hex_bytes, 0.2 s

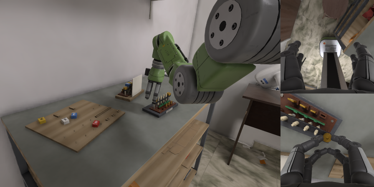R 69 280 650, -12 99 3, -23 0 -97, 15, tips 19 -15 146, 18 16 146, -18 6 143, -18 -6 143. L -254 166 65, 0 100 0, 16 0 99, 126, tips 18 74 147, 18 -74 147, -18 -74 147, -18 74 147. Base. Camera 357, 2 37 93, 100 -6 0

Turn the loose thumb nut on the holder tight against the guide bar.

800800800800800800FFF8017C881080085B8288008388118007C8811800800800800800800000800800800800800800800800800800800800800800800
